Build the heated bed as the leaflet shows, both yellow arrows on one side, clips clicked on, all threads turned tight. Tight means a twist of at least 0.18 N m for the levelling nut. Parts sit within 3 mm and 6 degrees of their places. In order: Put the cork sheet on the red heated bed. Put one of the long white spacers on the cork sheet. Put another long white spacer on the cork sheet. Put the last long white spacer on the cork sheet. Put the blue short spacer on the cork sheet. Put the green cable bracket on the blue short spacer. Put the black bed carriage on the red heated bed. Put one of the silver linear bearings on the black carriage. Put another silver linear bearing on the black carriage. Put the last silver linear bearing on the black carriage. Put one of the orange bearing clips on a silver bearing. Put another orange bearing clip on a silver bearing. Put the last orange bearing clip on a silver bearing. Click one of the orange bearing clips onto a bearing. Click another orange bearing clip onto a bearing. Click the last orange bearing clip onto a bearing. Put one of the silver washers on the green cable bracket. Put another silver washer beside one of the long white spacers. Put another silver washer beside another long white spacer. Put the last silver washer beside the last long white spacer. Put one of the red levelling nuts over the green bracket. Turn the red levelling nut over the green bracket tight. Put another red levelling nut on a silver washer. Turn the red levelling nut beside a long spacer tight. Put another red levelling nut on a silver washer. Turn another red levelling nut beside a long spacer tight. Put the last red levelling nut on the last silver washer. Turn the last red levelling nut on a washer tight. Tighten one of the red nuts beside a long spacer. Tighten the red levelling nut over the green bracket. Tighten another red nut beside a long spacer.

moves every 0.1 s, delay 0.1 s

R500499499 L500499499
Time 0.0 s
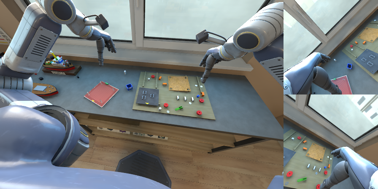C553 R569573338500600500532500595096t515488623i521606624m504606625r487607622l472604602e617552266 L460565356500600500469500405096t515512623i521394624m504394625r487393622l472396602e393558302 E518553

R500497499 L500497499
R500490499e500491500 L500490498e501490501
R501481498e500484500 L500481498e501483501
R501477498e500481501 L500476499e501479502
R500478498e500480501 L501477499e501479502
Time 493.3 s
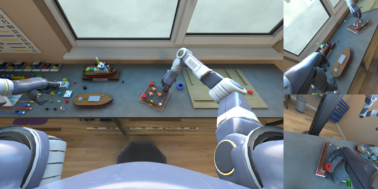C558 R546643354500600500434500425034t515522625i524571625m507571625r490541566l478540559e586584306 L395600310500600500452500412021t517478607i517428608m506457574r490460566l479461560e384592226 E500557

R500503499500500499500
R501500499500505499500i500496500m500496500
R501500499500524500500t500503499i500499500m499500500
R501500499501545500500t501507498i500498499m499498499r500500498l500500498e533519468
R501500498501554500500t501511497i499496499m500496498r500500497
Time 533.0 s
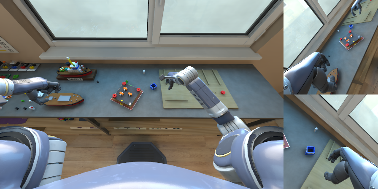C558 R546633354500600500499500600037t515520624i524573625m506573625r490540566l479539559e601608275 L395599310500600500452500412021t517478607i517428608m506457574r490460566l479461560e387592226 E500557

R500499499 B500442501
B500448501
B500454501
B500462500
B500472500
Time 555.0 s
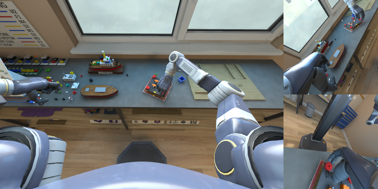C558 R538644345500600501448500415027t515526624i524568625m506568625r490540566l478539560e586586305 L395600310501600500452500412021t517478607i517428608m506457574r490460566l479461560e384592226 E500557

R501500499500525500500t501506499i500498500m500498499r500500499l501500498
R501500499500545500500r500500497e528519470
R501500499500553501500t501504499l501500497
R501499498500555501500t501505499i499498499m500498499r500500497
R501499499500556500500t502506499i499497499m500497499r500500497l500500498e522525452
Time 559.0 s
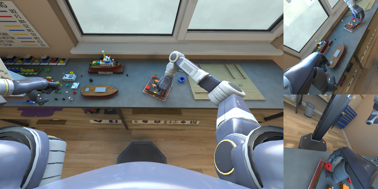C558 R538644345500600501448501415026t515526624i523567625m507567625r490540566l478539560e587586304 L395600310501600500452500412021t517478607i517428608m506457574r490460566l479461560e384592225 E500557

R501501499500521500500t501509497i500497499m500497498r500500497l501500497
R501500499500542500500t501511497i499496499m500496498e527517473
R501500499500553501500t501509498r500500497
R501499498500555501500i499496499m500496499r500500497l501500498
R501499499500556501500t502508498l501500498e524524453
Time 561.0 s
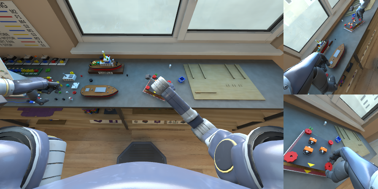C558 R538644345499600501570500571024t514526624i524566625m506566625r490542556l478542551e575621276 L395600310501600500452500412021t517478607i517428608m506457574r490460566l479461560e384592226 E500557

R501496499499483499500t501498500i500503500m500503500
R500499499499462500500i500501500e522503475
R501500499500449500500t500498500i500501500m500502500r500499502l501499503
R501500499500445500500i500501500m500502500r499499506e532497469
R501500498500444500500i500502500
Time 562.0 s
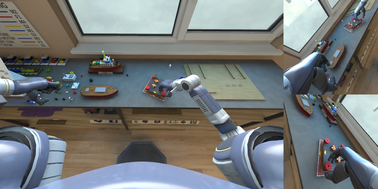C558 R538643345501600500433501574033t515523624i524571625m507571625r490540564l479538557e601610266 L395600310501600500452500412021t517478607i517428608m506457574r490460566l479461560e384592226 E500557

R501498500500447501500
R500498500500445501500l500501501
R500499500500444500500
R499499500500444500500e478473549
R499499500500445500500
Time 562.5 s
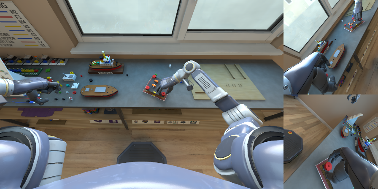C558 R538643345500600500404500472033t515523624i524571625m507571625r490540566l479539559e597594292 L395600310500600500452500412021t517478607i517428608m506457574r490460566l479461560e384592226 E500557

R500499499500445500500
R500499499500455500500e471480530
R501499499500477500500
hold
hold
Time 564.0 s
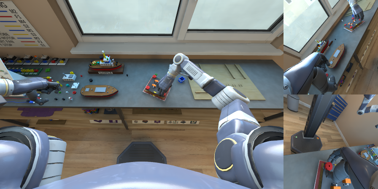C558 R538644345500600500421501438026t514526624i524568625m507567626r490540566l479539559e593590298 L395600310501600500452500412021t517478607i517428608m506457574r490460566l479461560e384592225 E500557

R501499499500555501500e523524453
R500499499500556500500t502510498i500495499m499494498r500500497l501501497
R500499499500555500500t502509498r500500497
R500499499500553500500i499495499l500500498
R500499499500552501500r500500497l500500498
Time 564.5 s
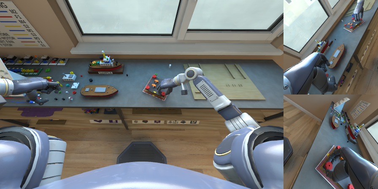C558 R538644345501600500411500546023t514529624i524567625m506566625r490540561l479540555e603606270 L395599310501600500452500412021t517478607i517428608m506457574r490460566l479461560e384592226 E500557

R500499499500551501500
R500499500500552500500r500501497l500501498
R500499500500554500500
R500499500500556500500e462522507
R501499500500556499500m500497499r500501499l500501499
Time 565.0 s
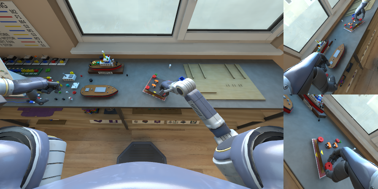C558 R538644345499600500478500598023t514528624i523566625m506565625r490540558l479541552e592618262 L395599310500600500452500412021t517478607i517428608m506457574r490460566l479461560e384592226 E500557

R501499500500556499500e466506532
R501500500499555499500i500497500
R501499500499540499500t501504499i500499500m500499500
R501498500500519499500t500499500i500501500m500501500r500499500l500499501
R502497500t501498500i500502500m500502500
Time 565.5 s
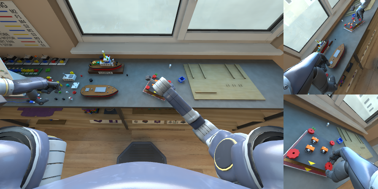C558 R538644345499600501569500572024t513527624i524566625m506566625r490541557l478541551e575621276 L395600310501600500452500412021t517478607i517428608m506457574r490460566l479461560e384592226 E500557

R502496499499499499500t501498500i500504500m500503500
R501497499499482499500t501498500i500502500m500503500e512499492
R501499499499460500500t500498500m500503500r500500501
R501500498500448500500t500498500i500501500r500500503l501499503e530501465
R501499498500445500500t501498500r500499504l501499504
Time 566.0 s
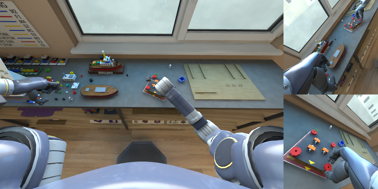C558 R538643345500600500538500593031t514524624i524569625m506570625r490540558l478540552e583621268 L395600310501600500452500412021t517478607i517428608m506457574r490460566l479461560e384592226 E500557

R501499499500444500500t501499500i500502500m501501500r499501505l500499503e537486481
R500500499500444500500r500501504l500500502
R501501499500445500500r500501503l500500502
R501500499500446501500r500500502
R502499499500447501500r500500502l500500502
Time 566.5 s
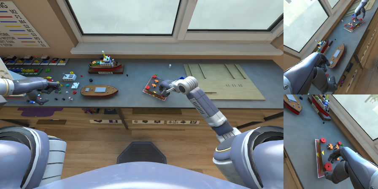C558 R538643345501600500440501580033t515522624i524571625m507571625r490541564l478539557e602609266 L395600310501600500452500412021t517478607i517428608m506457574r490460566l479461560e384592226 E500557

R501499500500447501500r500500502
R500499500500446501500l501500502
R500498500500445501500
R500498500500445500500
R500499500501445500500e478473548
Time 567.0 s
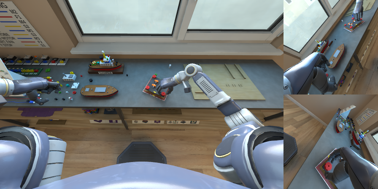C558 R538643345500600500400500501033t515522624i524571625m507571625r490541566l479539559e602598282 L395600310500600500452500412021t517478607i517428608m506457574r490460566l479461560e384592226 E500557

R500499499501444501500
R500499499500444500500
R500501499500457500500t500504500i500496500m500495500
R500504499500478500500
R501505499t500504500m500495500
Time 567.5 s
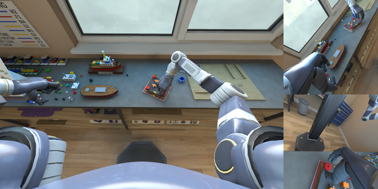C558 R538643345499600500446500416030t515524624i524569625m507569625r490541566l479539560e587586304 L395600310501600500452500412021t517478607i517428608m506457574r490460566l479461560e384592225 E500557

Rt500500501i500501500m499500500e500496501
R502500499500514500500t500504499i500499500m500498499r500500499l500500499
R501500499500536499500t501507499i500498500m500497499r500500497l500500497
R501500499500551500500t500504499i500499500m500498499e532522463
R502499499501555501500t501504499i500498500m500497500r500500497
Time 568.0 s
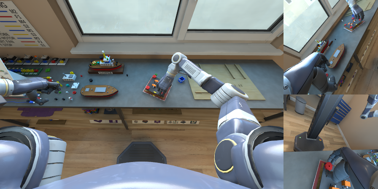C558 R538644345500600500428500430025t515527624i524567625m506566625r490541565l479539559e591589300 L395600310501600500452500412021t517478607i517428608m506457574r490460566l479461560e384592225 E500557

R501500498500556501500t502505499r500500497l500500498e528524453
R501500499500556500500t502506499i499496499m500495499l501501498
R501500499500555500500t502507498r500500497l501501498
R500500499500553500500t502508498i499495499m499494498r500500497l501501498
R500500499500551500500t502509498l500500498
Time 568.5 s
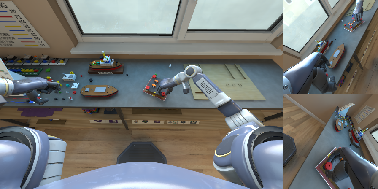C558 R538644345500600500407501536023t515528624i524567625m507566625r490540560l479540555e604603272 L395600310501600500452500412021t517478607i517428608m506457574r490460566l479461560e384592226 E500557

R500500499501550500500t502510498i499494499m500494498r500501497l500500498
R500499499501551501500l500500498
R500499500500553501500l500501498
R500499500500555500500
R500499500500556499500r499501499e461521511
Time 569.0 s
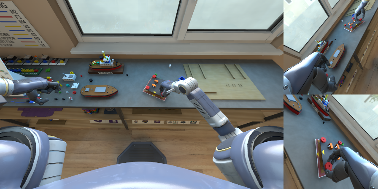C558 R538644345499600500466500594023t515528624i523566625m506565625r491541557l479541552e596615263 L395599310500600500452500412021t517478607i517428608m506457574r490460566l479461560e384592226 E500557

R501499499500556499500
R501500499500556500500e466504534
R501499500500551500500t502507498i500497499m500497499
R501498500500532499500t500502500i500499500m500499500
R501498499500512499500t500499500i500501500m500501500
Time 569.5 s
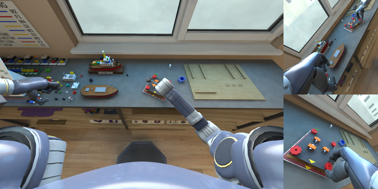C558 R538644345499600501567500574024t514526624i524566625m507565625r490542556l478541551e576620276 L395600310501600500452500412021t517478607i517428608m506457574r490460566l479461560e384592226 E500557

R501496499t501498500i500503500m500502500
R501495499499493500500t501497500i500504500m500504500
R501497499499473500500i500504500m500504500e517500484
R501500499500454499500m500504500r500500503l500500502
R501500499500446500500r500499504l500499503e532498467
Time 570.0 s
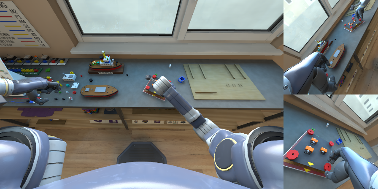C558 R538643345499600500557500582031t515523624i524570625m507569625r490542556l478541551e579620274 L395600310501600500452500412021t517478607i517428608m506457574r490460566l479461560e384592226 E500557

R500500498500444500500r501497505l501498506
R500499499501444500500r500499506l501498505e539482486
R500500499500445501500l500500503
R501500499499446501500r500501503l500500502
R502500499500446501500r500500502l500500502
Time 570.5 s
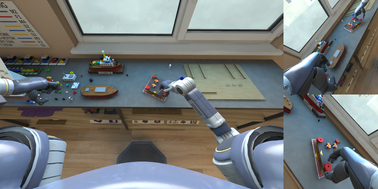C558 R538643345501600500450501587033t515522625i524571625m507571625r490540564l479540558e601610266 L395599310501600500452500412021t517478607i517428608m506457574r490460566l479461560e384592226 E500557

R501499500500447501500
R500498500500447501500
R500498500500446501500
R500499500501445501500
R500499500501444501500e480476547
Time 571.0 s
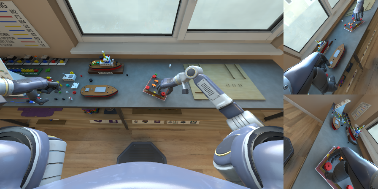C558 R538643345500600500400500504033t515522625i524571625m507571625r490540566l479539559e602597284 L395599310500600500452500412021t517478607i517428608m506457574r490460566l479461560e384592226 E500557

R500499499500444500500
R500499499500445500500
R499499499500447500500e465477538
R500499499500466500500
R501499500500487500500
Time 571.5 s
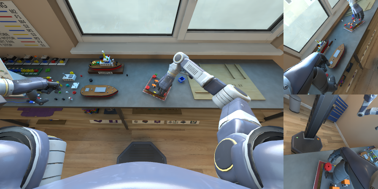C558 R538643345500600500443500418033t515522625i524571625m507571625r490540566l479539559e587585304 L395600310500600500452500412021t517478607i517428608m506457574r490460566l479461560e384592225 E500557

R502500499
hold
hold
hold
R500502499501500500500t500506500i500495500m500495500
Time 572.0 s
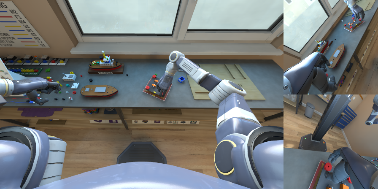C558 R538643345500600500447500415033t515522625i524571625m507571625r490540566l479539559e587585305 L395600310500600500452500412021t517478607i517428608m506457574r490460566l479461560e384592226 E500557

R501505499501499500500
R501504499500500500500m500495500
R501501499500505500500t501504499i500499500m500498499
R501500499500524500500t501508498i500498499m500497498r500500498l500500498
R501500499500544500500t501512497i499496499m499495498r500500497l501500497e530516470
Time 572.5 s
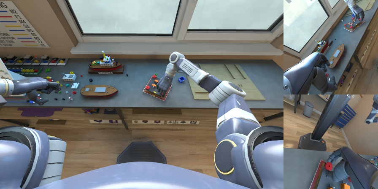C558 R538644345500600500441500419025t515527625i524567625m507567625r490540566l479539559e587586304 L395600310501600500452500412021t517478607i517428608m506457574r490460566l479461560e384592226 E500557

R501500498500554500500
R501499498500556501500i499495499r500500497l501501497
R501499499501556501500m500495499r500500497e524523453
R500500499500555500500t503510498i500494499l500500498
R500500499500553500500r500500497l500500498
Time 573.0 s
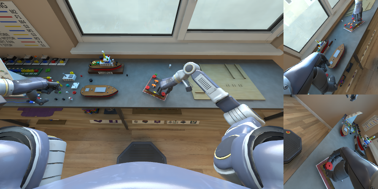C558 R538645345501600500401501517023t514529624i524566625m506566625r490540561l479540555e604599278 L395600310501600500452500412021t517478607i517428608m506457574r490460566l479461560e384592226 E500557

R501500499500551501500
R500500499500550501500t502509498i499495499r500501497l500501498
R500500499500550500500t502507498i499496499m500497499l500501498
R500499500500552500500t502506499i499497499
R501499500500555500500t502504499i499498499m500498499r499502500
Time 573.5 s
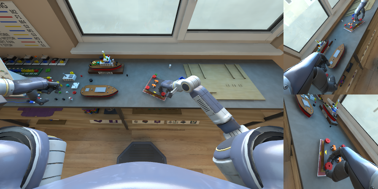C558 R538644345500600500457500590023t514528624i524566625m506566625r490541557l478541552e599613264 L395600310500600500452500412021t517478607i517428608m506457574r490460566l479461560e384592226 E500557

R501500500500556500500l500500501e462525506
R501500500500556500500r500501501
R501500500500556499500t502510498i499496499m500497499e463509530
R501500499499556499500t502512497r500500499
R501499499499542499500t501506499i500498500m500499500r500500499
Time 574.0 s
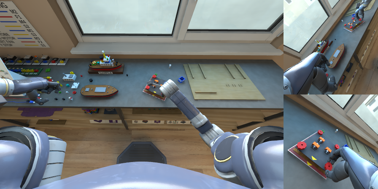C558 R538644345499600501556500583023t514527624i523566625m506565625r490542558l478541553e579621273 L395600310500600500452500412021t517478607i517428608m506457574r490460566l479461560e384592226 E500557

R501498499499521499500t500499500i500501500m500501500
R502497499t500497500i500502500m500502500
R502496499500500499500t501496500i500503500m500503500
R501497499500484499500t501496500i500504500m500504500e512499493
R501499499499462500500r500499502l500500502
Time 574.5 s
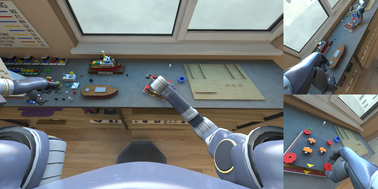C558 R538643345500600501564499577031t515523625i524569625m506569625r490542557l478541553e577620276 L395600310501600500452500412021t517478607i517428608m506457574r490460566l479461560e384592226 E500557

R501500499499448500500m500502500r500497503l501498503e532500467
R501500499500445500500r500499506l500499502
R501500499500444500500t500501500m500501500l500500502e538485479
R500499499500444500500r500500504l500500502
R501500499500446500500r500500502
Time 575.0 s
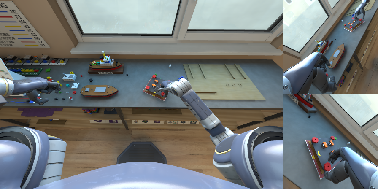C558 R538643345501600500469500595033t515522625i524571625m506571625r490541564l478540556e596615264 L395600310501600500452500412021t517478607i517428608m506457574r490460566l479461560e384592226 E500557

R501500499500448501500r500500502l500500502
R501500499500449501500
R501499499500448501500l500500502
R500498500500447501500
R499498501500445501500
